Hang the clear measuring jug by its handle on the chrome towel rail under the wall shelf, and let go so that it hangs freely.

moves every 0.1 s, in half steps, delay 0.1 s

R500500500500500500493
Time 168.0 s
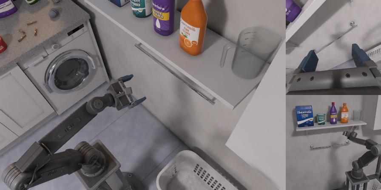C557 R479695387573534559547539421094

R506496496500506504500
R517490492502516512481
R529478488505526519500
R542466488509534525479
R552454490515538530500
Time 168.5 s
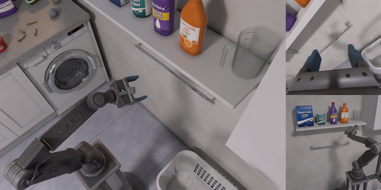C557 R483692385576541550531545416071

R561442495519540532482
R570434504524540530500
R579432510529538528484
R586432513532536522500
R590434514533534519485
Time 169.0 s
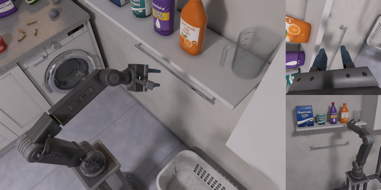C557 R501676386577554533487565425036

R595438517535532515500
R599444518534532512486
R602452520535530509500
R604458521536528502491
R604468522536526498500
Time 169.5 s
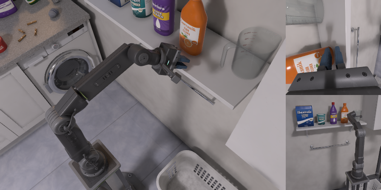C557 R528662390579554528460581457009

R599478523535524495495
R583486520529518493500
R560492517520512493500
R535494510512508497500
hold
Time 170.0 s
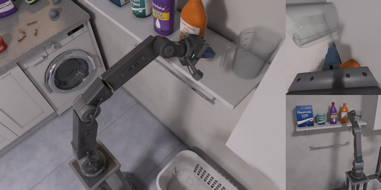C557 R549657396585545526457589486000

R502498501501500498500
hold
hold
R508506501
R527514503
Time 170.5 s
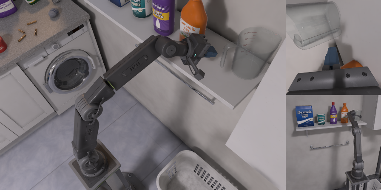C557 R550657396586544526458590487000

R538518497
R539516486500498500500
R530508471500496500500
R518504458500494500500
R512500451501494498500
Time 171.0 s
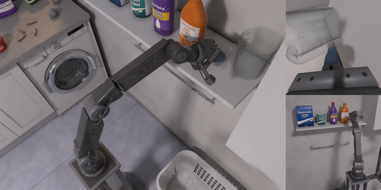C557 R558661392585544528458590486000

R511500448500494500500
R515500450500494500500
R520500454500494500500
R526500459500494500500
R527500462500494500500
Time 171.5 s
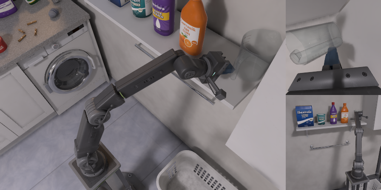C557 R562661379584544533459590484000

R524500465500494500500
R518498468500496500500
R502494479
R483488493500498500511
R476482505499502497500
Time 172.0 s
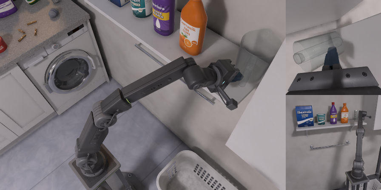C557 R566660371582544536460590483000

R480478511501508492530
R487472516503516488500
R490464519504522486534
R490462524504526486500
R487462525504526486535
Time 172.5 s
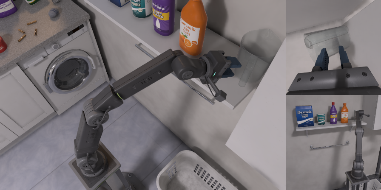C557 R562652375590536526466593489036

R489468526503526488500
R493476527502528490536
R501486529500528489500
R508492527501528487527
R510498522502526490500
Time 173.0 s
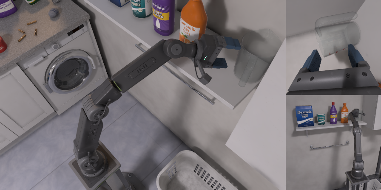C557 R560646382597526503474597498081

R512502518503520493500
R508504512502512494500
R505502504
hold
hold
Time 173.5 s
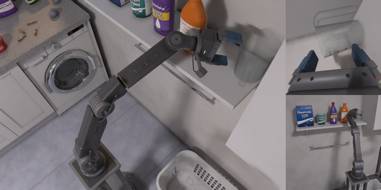C557 R562646386597521491479598502094

R503500499
R514506497498496504500
R525512498499494506500
R532514496501494507500
R532514496501494507500
R525510498499496506500
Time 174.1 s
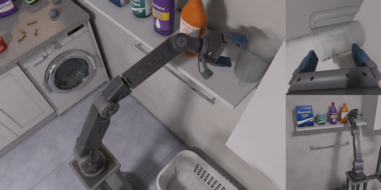C557 R567648385597524494476597502094

R516508498500496504500
R503510499500498504500
R487514499499500506500
R471512501500500511500
R464510502500500515500
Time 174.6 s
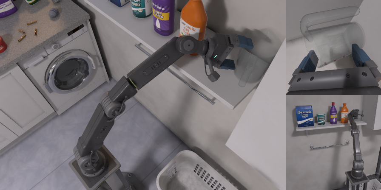C557 R569651385596529497471596501094

R464512502500500520500
R466512503500500520500
R466514503499500517500
R466514503499500517500
R465514500501500518500
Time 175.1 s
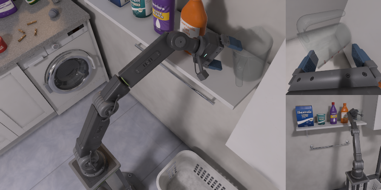C557 R560653385590543497457590501094

R465512500501500518482
R465512500501500518500
R467512501499500517464
R470512500500500515500
R475510502501500513500
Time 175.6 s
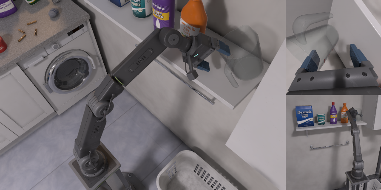C557 R550656385582556497444583502080

R485504500
hold
R500500500
R500500500500500500460
R500500500500500500460
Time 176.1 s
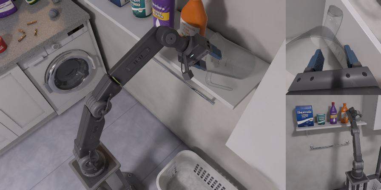C557 R547658385579561498439579502058

R500500500500500500460
hold
hold
R500500500500500500460
R500500500500500500460
R500500500500500500467
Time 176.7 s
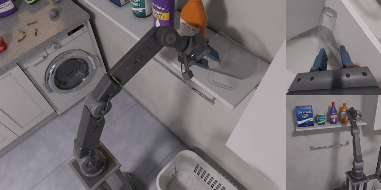C557 R547658385579561498439579502033

hold
hold
hold
hold
R500502500
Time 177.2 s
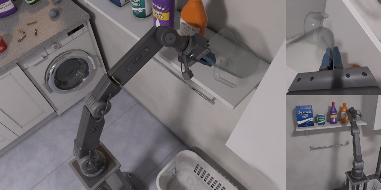C557 R547657385580560498440580502007

R500494500
R496484500
R489474500
R482472501
R480476502
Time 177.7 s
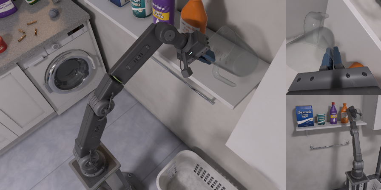C557 R546654385579562498438579502007

R478480500
R487488499
hold
hold
R500498500
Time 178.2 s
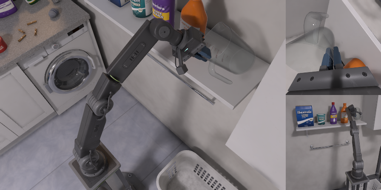C557 R542651386579562498438579502007

R496498498
R480492491496494500500
R458486482491488501500
R429484474488480502500
R409486470486474503500
R395490470484470502500
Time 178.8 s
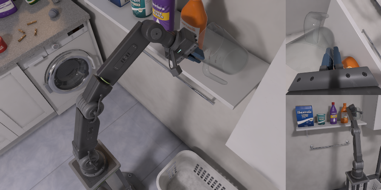C557 R534649382578563501438578492007

R393496472482468501500
R391504475480466500500
R390512477480464502500
R390522482478460501500
R393530485478456501500
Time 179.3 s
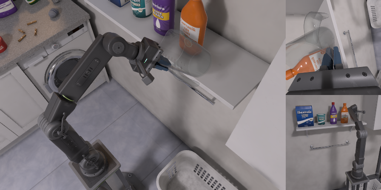C557 R505649375575565514444573461007

R403544493477452499500
R412556504477450499500
R425568518475450498500
R435576529475452498500
R449584543475454498500
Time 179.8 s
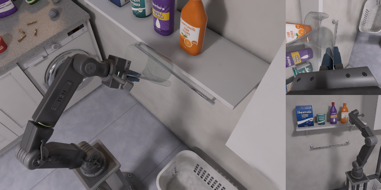C557 R480662375566569530470561426007

R459588554475454498500
R466588564476456496500
R472586571478458495500
R477582575481462494500
R480580576482464492500
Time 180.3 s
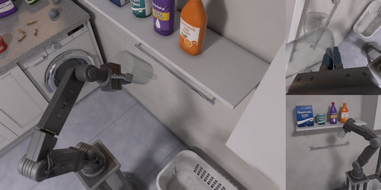C557 R469685390554575538506541409007

R483576580482464492500
R488574584483464493500
R492572586484466491500
R495570587486468492500
R499568589486468492500
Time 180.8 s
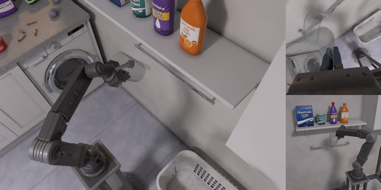C557 R465706411546579541539524411007

R503568590486468492500
R506566592486470492500
R509564591489470491500
R513562592489472491500
R516562594488472493500
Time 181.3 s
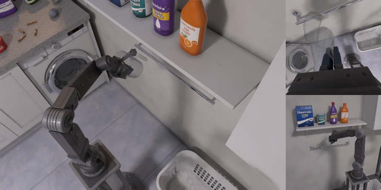C557 R466724435540581542564508424007

R518560595488472493500
R521556594489474491500
R522550592489476491500
R520542585489478491500
R517530566492482492500
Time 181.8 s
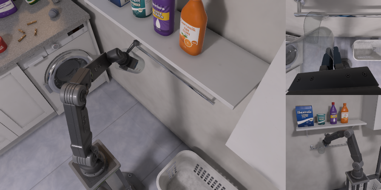C557 R470740459536584541581494442007

R513520547493488495500
R507508525
hold
hold
hold
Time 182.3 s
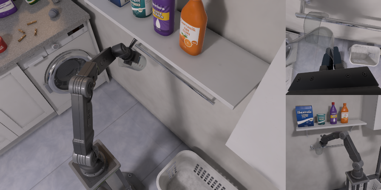C557 R472745470535585540586487451007

hold
R510516507502500501500
R518532514
R522544520
R523544523500498500500
R526548522500496500500
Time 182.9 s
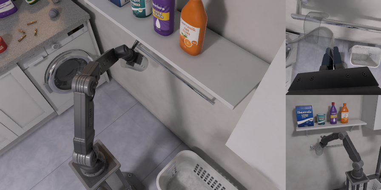C557 R475751472535584540586488451007

R526548520498494499500
R526546520496494498500
R527546518494492499500
R524542515496492498500
R521536513500492496500
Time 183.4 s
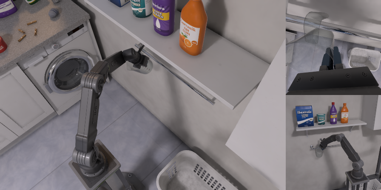C557 R482764478533586539589486456007

R513526510503494493500
R508516506503496493500
R506510502502498494500
R504508502502498496500
hold
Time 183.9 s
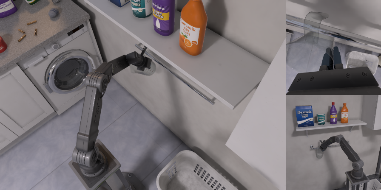C557 R486771480536584542590481460007

R500500500503500499500
hold
hold
R500500500500500500525
hold
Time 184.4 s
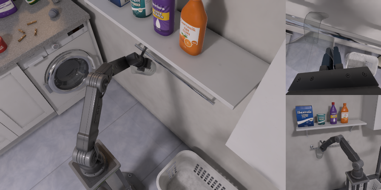C557 R486771480537583543590481460007

hold
hold
hold
hold
R498498499
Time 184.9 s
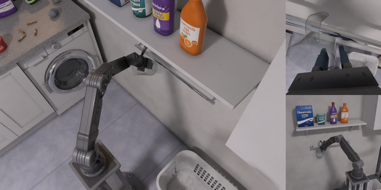C557 R486771480537583543590481460032

R491484492
R480468481
R472456469
R467452455
R463456439
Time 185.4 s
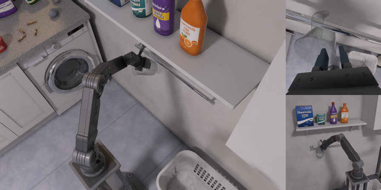C557 R482766476537583543590481460032

R459464424
R458472419
R463476423
R473482441
R482488460
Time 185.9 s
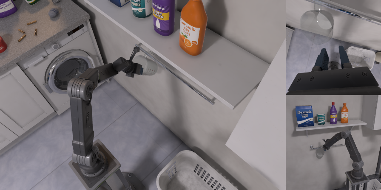C557 R472756458537582543590481460032

R491496481
R496498494
hold
hold
hold
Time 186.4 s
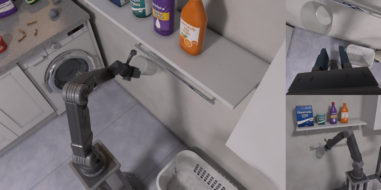C557 R470754452537583543590481460032

hold
hold
hold
hold
hold
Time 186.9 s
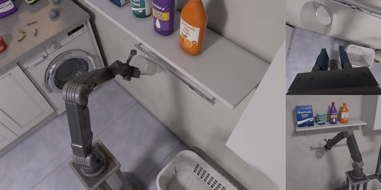C557 R470754452537583543590481460032

hold
hold
hold
hold
hold
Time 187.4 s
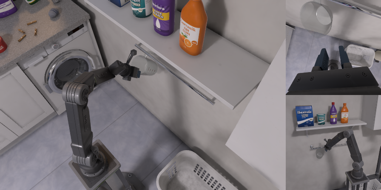C557 R470754452537583543590481460032

done
